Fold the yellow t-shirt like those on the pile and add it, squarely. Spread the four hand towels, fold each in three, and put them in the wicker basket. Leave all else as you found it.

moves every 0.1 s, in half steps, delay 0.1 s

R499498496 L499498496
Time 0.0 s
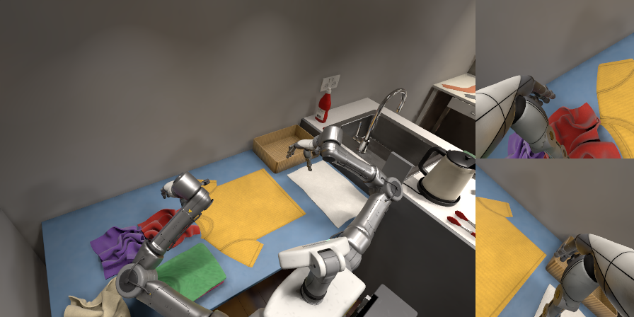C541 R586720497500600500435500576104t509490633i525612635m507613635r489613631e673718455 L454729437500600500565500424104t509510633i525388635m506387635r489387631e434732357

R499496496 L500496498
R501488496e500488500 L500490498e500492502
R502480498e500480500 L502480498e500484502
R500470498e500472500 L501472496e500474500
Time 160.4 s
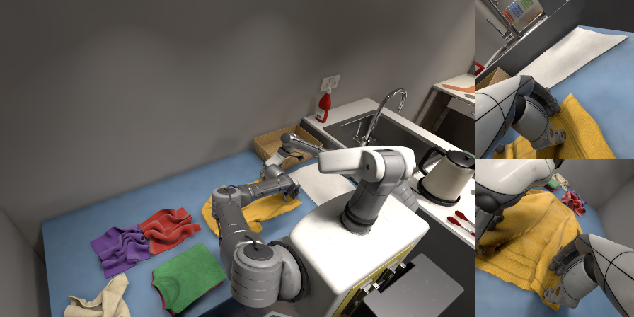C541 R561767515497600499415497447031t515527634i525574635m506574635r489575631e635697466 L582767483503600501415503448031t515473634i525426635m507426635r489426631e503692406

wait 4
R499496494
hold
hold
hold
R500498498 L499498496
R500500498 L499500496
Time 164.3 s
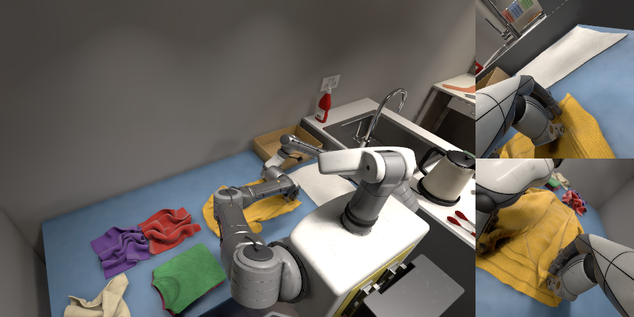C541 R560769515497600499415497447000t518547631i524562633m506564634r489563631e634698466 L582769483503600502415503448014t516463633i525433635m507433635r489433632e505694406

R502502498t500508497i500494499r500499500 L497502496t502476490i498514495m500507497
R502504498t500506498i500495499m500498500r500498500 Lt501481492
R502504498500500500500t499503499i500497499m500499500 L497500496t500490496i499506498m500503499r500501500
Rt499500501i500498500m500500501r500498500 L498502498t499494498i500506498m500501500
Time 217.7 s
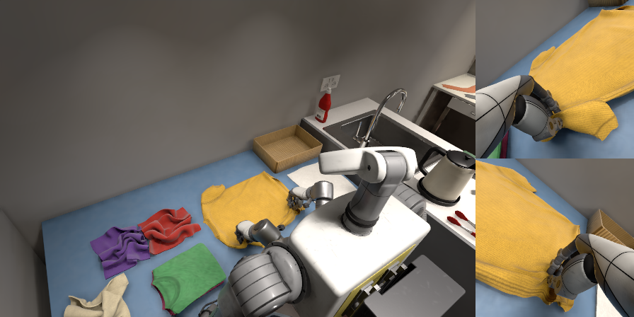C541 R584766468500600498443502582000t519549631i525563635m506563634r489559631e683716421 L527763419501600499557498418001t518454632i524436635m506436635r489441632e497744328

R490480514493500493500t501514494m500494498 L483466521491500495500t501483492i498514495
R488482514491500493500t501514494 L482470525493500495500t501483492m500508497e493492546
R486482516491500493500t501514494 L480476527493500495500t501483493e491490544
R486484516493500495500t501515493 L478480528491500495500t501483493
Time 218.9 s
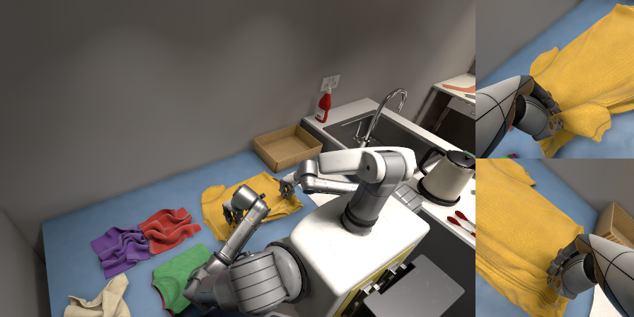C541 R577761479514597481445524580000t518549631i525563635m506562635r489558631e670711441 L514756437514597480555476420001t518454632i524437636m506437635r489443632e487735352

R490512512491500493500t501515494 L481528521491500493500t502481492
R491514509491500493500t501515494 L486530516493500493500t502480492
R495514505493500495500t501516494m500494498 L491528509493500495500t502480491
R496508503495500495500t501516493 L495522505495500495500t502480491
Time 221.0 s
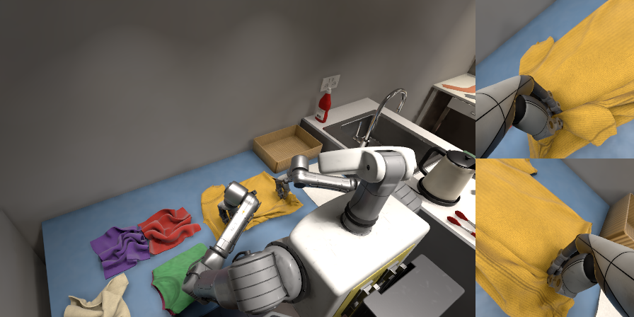C541 R574765483520594472447535577000t518549632i524564635m507561635r489557631e661711447 L510764443520594472553466423000t518454633i526438636m506438635r489444632e485733357

R485488523t501516493 L498492498t502480491
R486490525t501516493 L498494498t502480491
R485494523t501516492i498484494 L498498498t502480491
R485498523t501516492 L498498498t502480491
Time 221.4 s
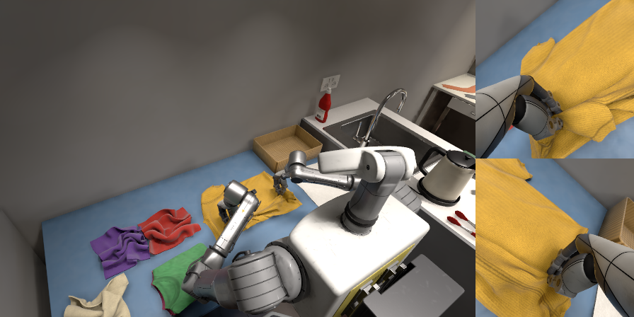C541 R571763488520594472446534577000t518549632i524564635m507561635r489557631e658710450 L510763443520594472553466423000t518454633i526438636m506438635r489444632e485733357

R486502525t501516493 L498500500t502480491
R488506524t501516493 Lt502480491
R489508520t501517493 Lt502480491
R490508514t501517492 L500500498t502480491
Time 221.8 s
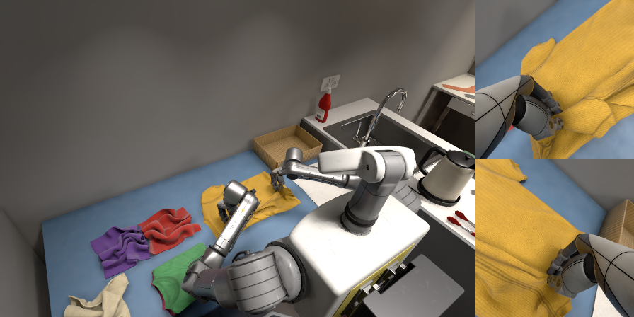C541 R569764493520594471446535577000t518549632i525563635m507561635r489557631e654710452 L510763443520594472553466423000t518454633i526438636m506438635r489444632e485733357

R493504507t501517492r500499500 Lt502480491
Rt501517492 Lt502480491
Rt501517492 Lt502480491
Rt501517492 Lt502480491
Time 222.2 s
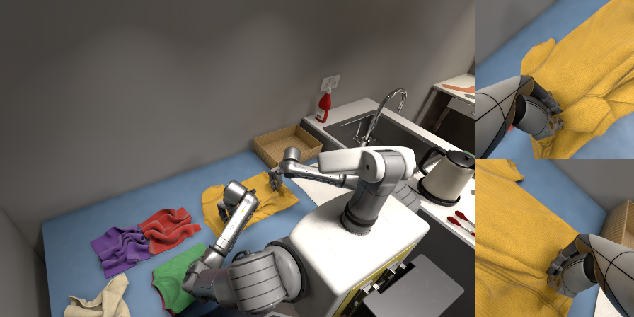C541 R567765496520594472446535577000t518549632i525563636m507561635r489556631e652710453 L510764443520594472553466423000t518454633i526438636m506438635r489444632e485733357

Rt501517492 Lt502480491
Rt501517492 Lt502480491
Rt501513494i498486495m500495497 Lt501484493i497512495m500507497
Rt500510496i498488496m500495498 L499498496500500502500t501488495i497510496
R502496498502502502500t500509497m500496498r500501500 L501498494t501489496m500506498r500499500
Rt499502499i499493498m499498499r500503500 L503498493502500502500t500495499i499506498m500503499r500497500
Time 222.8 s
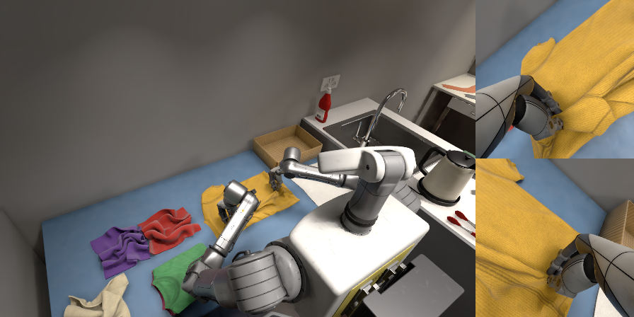C541 R567765496519594472446534577000t518548632i525563636m507561635r489556631e652710452 L510764443519594472554466423001t518455633i525438636m506438635r489444632e485733357

R501496496505500503500t498493502i500499499m500502500r500507500 L503498493504500501500t499505501i500500499m500499500r500493500
R499496496505500503500t498488502i500502499m500504500r500509500 L501498494505500503500t498509501i500497500m500496500r500491500
R501496496507500505500t498489502i500502500m500503500r500506500 L501498494507500505500i500498500m501498500r500494500
R499496496509500505500t498490501i500506501m500505500r500506500 L501498494507500505500t499508501i500495501m501496500r500494500
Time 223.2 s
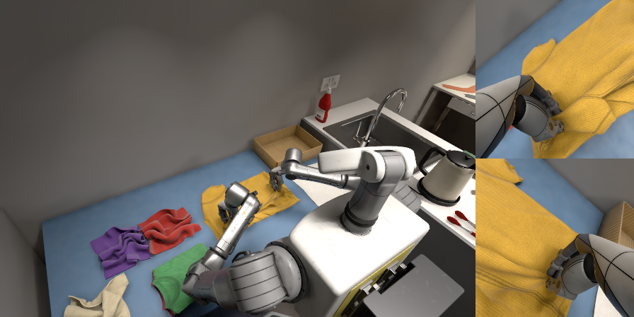C541 R567765496516596475446530579009t517538634i525564635m507564635r489565631e654711451 L510764442517595475554470422011t516462634i525436635m506435636r489436631e485733355

R501498496509500505500t499496500i500502500m500502500r500502500 L503500493509500507500t500503500i500498500m500499500r500498500
R501498496509500507500t499495500i500505500m500505500r500505500 L501500494509500507500t499504500i500495500m500495500r500495500
R501498496511500508500t500499500i500502500m500502500r500502500 L501500494509500507500t500501500i500499500m500498500r500498500
R499498496511500508500t499496500i500505500m500505500r500505500 L501498496511500506500t499504500i500496500m500495500r500495500
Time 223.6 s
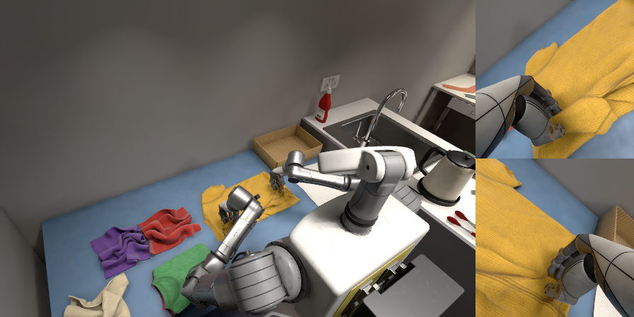C541 R567765496513597481445523580019t516533634i525568635m507568635r489569631e656712449 L510764442513597481555477420018t516467634i525432635m507432636r489432631e485734353

R501498496511500506500t500498500i500502500m500502500r500502500e514504488 L501498496513500508500t500502500i500499500m500499500r500498500
R501498496513500508500t499495500i500505500m500505500r500505500 L501498496514500510500t499505500i500495500m500496500r500495500
R501500496516502510500t500498500i500502500m500502500r500502500 L501502496516500512500t500501500i500499500m500499500r500499500
R499502496518502513500t499495500i500505500m500505500r500504500 L501506496520500513500t499504500i500496500m500496500r500496500e493506479
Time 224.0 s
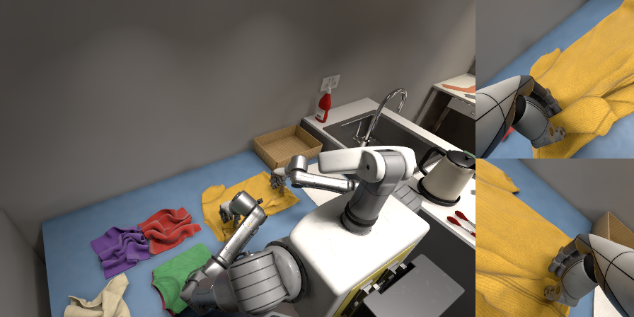C541 R567765496507599490444512582027t515529634i525572635m507572635r489573631e660713446 L511764442506599490557488418026t515470634i525429636m507429636r489428631e485735350

R499502496518500513500t500498500i500502500m500502500r500502500 L503506495520500513500t500501500i500499500m500499500r500499500
R498500498516498512500t499495500i500504500m500504500r500504500 L502506498518500511500t499505500i500495500m500495500r500496500
R496500501513500508500 L500504502513500508500t500501500i500499500m500499500r500499500
R495500505509500505500 L493502507511500506500t499504500i500496500m500496500r500496500
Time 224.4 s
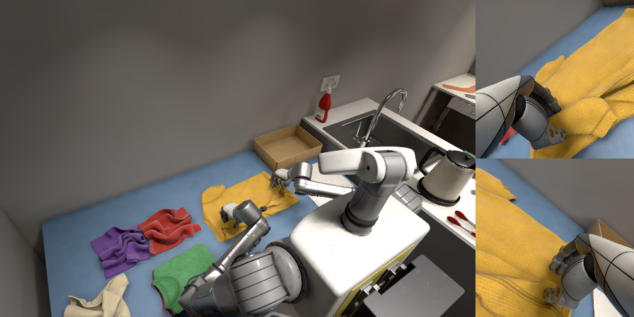C541 R567765496498600502443497582035t514525634i525576635m507576635r489577631e664717439 L511765442497600503557504418032t515473634i525425636m507425636r489425632e484737345

R493500509505500503500t500499500 L488500516509500505500t500501500i500499500m500499500r500499500
R492498511505500503500 L483500523507500505500t499504500i500496500m500496500r500496500
R492498513 L480498527505500503500t500501500i500499500m500499500r500499500
R490498514502500502500 L478498530504500501500t500503500i500498500m500498500r500498500e489488520
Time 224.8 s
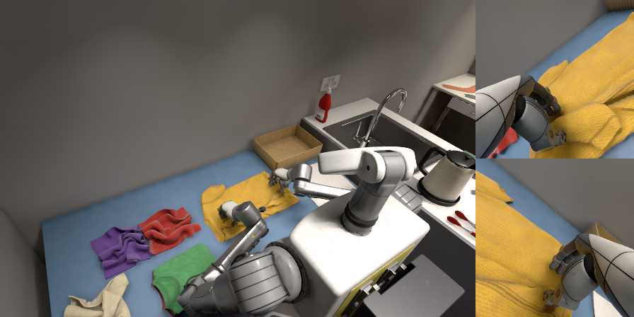C541 R565766499496600506444493582038t514524634i525577635m507577635r489578631e663719438 L508766447493599508557511418038t514476634i525422636m507422636r489421632e483736346

R488498516502500502500 L479498532504500501500t500501500r500500499e487486522
R486496516 L477498534
R486496516 L479498532502500502500t500498500i500501500m500502500r500501500
R489494518 L480496529i500502500
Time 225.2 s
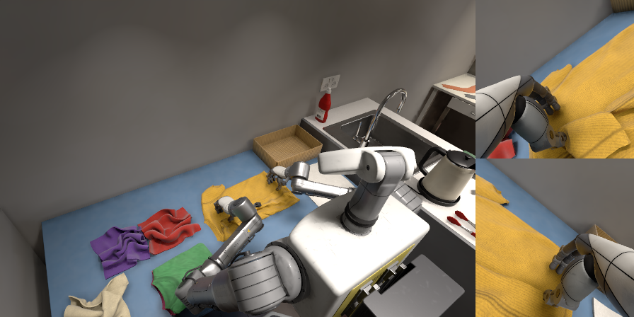C541 R563765503495600507444491582038t514523634i525577635m507577635r489578631e660719440 L503766454492599510557513419041t514478634i525421636m507421636r489421631e481734350

R487486520 L482488525t501497500i500503500m500503500r500502501
R483470523500500498500 L480472527498502498500t501494499i500504499m500502499r500505500
R484460525498500498500 L482460525495506497500t500499500i500502500m500502500r500501500
R485454523498500498500 L483454521493508495500t500498500i500502500m500501500r500503500e477472534
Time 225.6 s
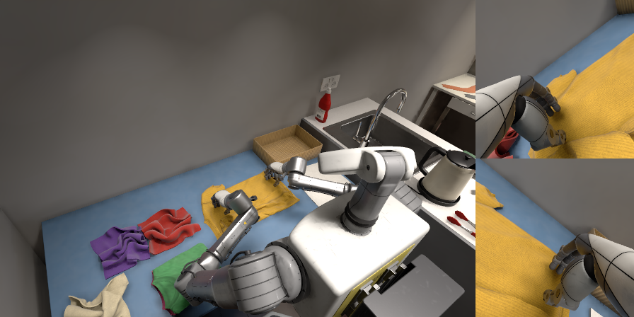C541 R560762508496600506444492582038t514523634i525577635m507577635r489578631e657717443 L499762461493599509556512418032t515473634i525425635m507424635r489424631e480731355

R489454518498500498500 L486454514493508495500t500493498i499504499m500503499r500505500e476472528
R492460511497500496500 L491458506493508495500t500498500i500502500m500502500r500502500e479476522
R495468507 L493464497493510497500t500496499i500503499r500501500
R496472503498500498500 L493464493495512497500t499503501i500498501
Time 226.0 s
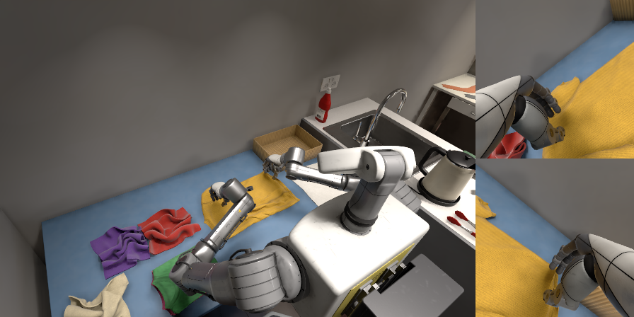C541 R558753512497600504443495582038t514523634i525577635m507577635r489578631e653712450 L497753463497600504550505413027t515470634i525428635m507427635r489427631e475725361

R497474505 L491466491493514497500t500501500i500499500r500501500
R497474505498500498500e495482519 L488468488493516497500t500494499i500503500m500503499
R499474504e495480519 L488470486493518497500t500501500i500501500m500501500
R498476502498500498500 L487470484493520495500t500499500r500501500
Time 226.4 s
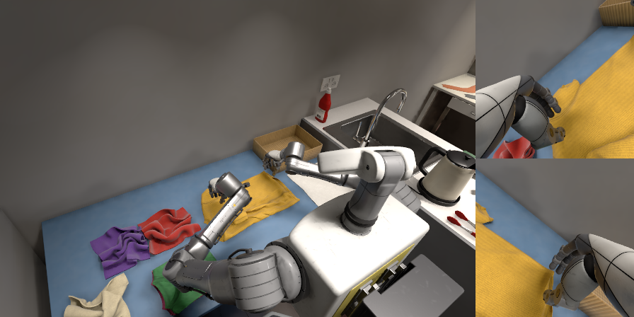C541 R557749513498600503444497582038t514523634i525577635m507577635r489578631e653709453 L495747462499600500541501409023t516468633i525429635m507428635r489428631e471723361

R501476504 L487470482493524497500t500494499i500503499m500502499r500502500
R501476504 L486470478493526497500t500499501i500502500m500502500
R501478504498500498500 L486472474493526497500t500498500i500502500
R503482504 L485472468493528497500t499504501i500498501m500499501
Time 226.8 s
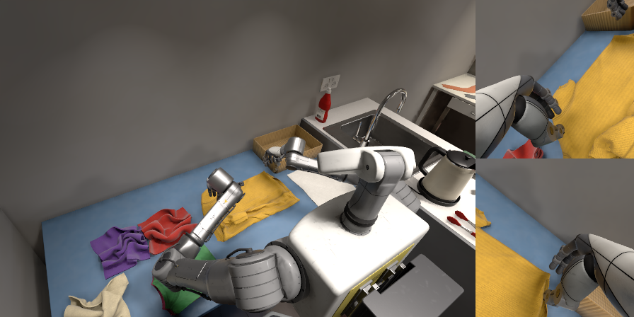C541 R557744514499600502444498582038t514523634i525577635m507577635r489578631e653706455 L493741458500600495524495403020t516466634i525431635m507430635r489430631e464718359

R503484504 L486474464494530499500t500501500i500499500m500499500r500501500
R502484502 L488476459492532499500t500496499i500502499m500501499
R504486501 L487478457492534499500t500501500i500501500m500501500
R504490501 L488478451492536499500t500495499i500503500m500502500
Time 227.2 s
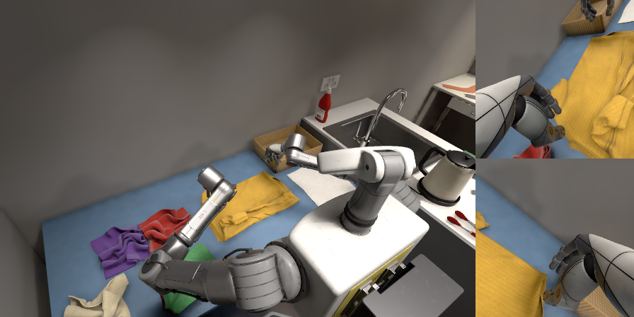C541 R558741515499600501444499583038t514523634i525577635m507577635r489578631e653704456 L490736450499600490502490400019t516466633i525431635m507430635r489431631e456713355

R504492501 L493480453494534499500t501489497i499506499m500503499
R504494501 L495486458496528499500t501484495i499509497m500505498
L497492470496518499500t499505502i500498501m500500501
Lt498511503
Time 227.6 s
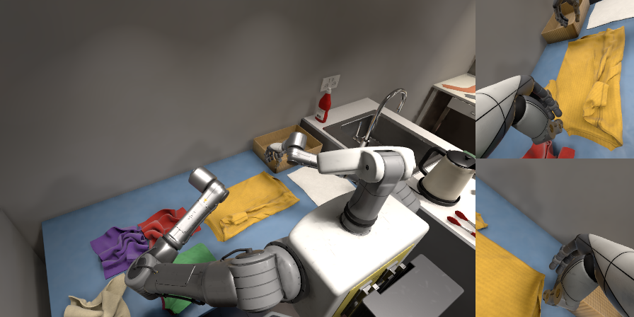C541 R559740516499600501443499583038t514523634i525577635m507577635r489578631e653703457 L488733441496599487480487403003t518455630i524438633m507434634r489431631e448708349

L499496496498502500500
L500498498m500499500
hold
L508502497502498500500t500499500i500501500m500501500r500501500
